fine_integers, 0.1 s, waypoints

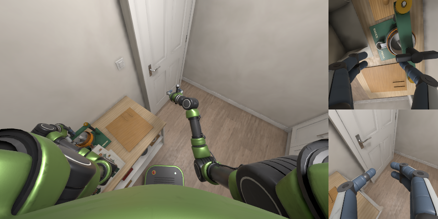R 660 -57 379, 87 3 -49, 5 -100 1, 33, tips 0 -26 145, 12 24 147, -12 25 146. L 308 627 269, -7 -5 -100, 84 54 -9, 71, tips 0 46 145, 12 -43 146, -12 -43 147. Base. Head 2 58. Camera 103 3 1009, 53 2 -85, 3 -100 0
66033,-5670,37874,-26998,-712,-15786,3298,0,-2562,14519,1152,2429,14654,-1151,2463,14619,30793,62727,26942,-14867,-27189,1190,7135,0,4560,14532,1151,-4278,14646,-1152,-4292,14692,0,0,0,340,10129

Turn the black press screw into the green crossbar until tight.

66043,-5595,37788,-26995,-715,-15791,3229,0,-2569,14515,1152,2482,14646,-1152,2474,14613,28117,64562,26990,-14917,-27329,985,7008,0,4353,14522,1152,-4402,14643,-1151,-4328,14694,-9,20,7,344,10128
